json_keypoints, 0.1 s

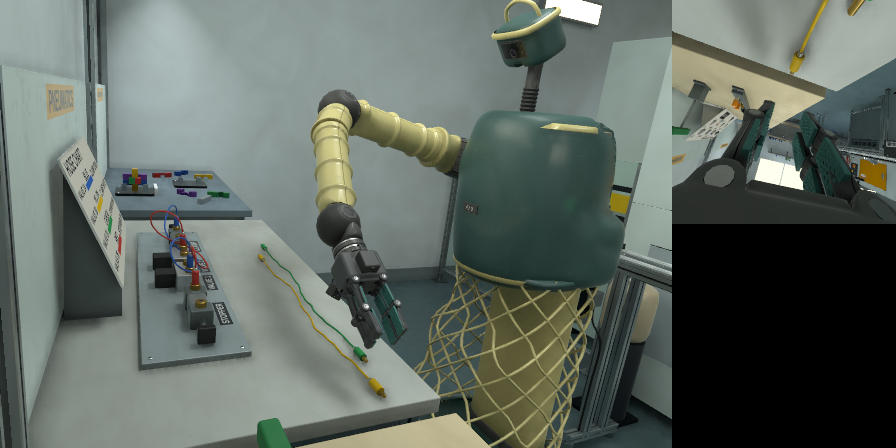R 733 432 107, -2 84 -54, -100 -3 -1, 36. Camera 1125 1015 448, -43 -87 -24, -90 42 10
{"arm": {"points": [736.0, 330.9, 172.0, 761.3, 432.4, 107.0, 705.5, 430.7, 106.5]}}

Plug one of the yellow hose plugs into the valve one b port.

{"arm": {"points": [733.5, 332.5, 147.4, 759.7, 434.6, 83.5, 703.9, 433.7, 83.6]}}
